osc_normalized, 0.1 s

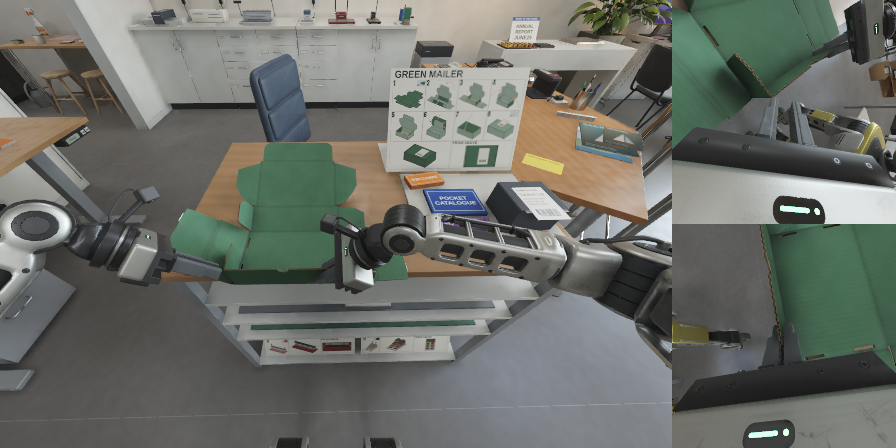R 376 32 899, 8 64 -77, 99 2 11, 3. L 350 222 960, 14 -69 -71, -67 -60 44, 16. Base. Head 0 47. Camera 119 0 1328, 68 0 -73, 0 -100 0

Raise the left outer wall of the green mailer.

[0.000, 0.000, 0.000, 0.000, 0.000, 0.000, 0.92, 0.015, -0.036, 0.001, 0.123, -0.096, -0.173, 0.55, 0.000, 0.000, 0.000, 0.000, 0.000]
